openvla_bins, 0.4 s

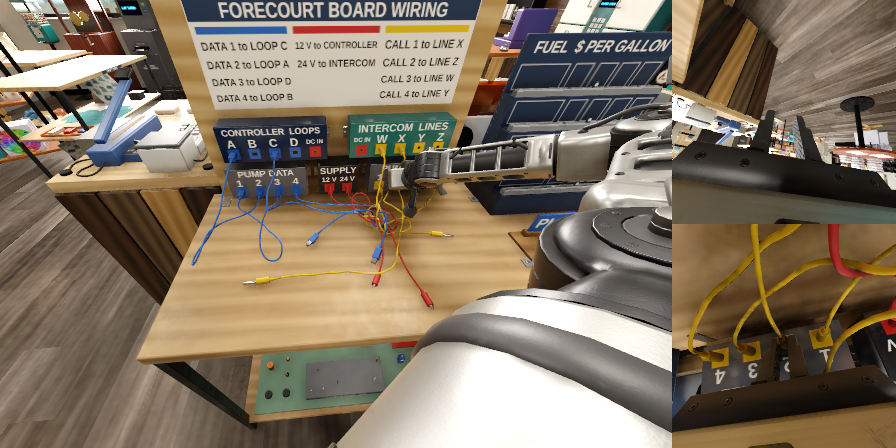R 182 -111 711, -5 1 100, -100 6 -6, 12. L -512 156 169, -41 22 88, -77 44 -47, 27. Base. Head -40 43. Camera 471, 0 -73 -68

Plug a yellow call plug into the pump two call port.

128 129 127 128 128 127 58 128 128 128 128 128 128 62 128 128 128 128 128
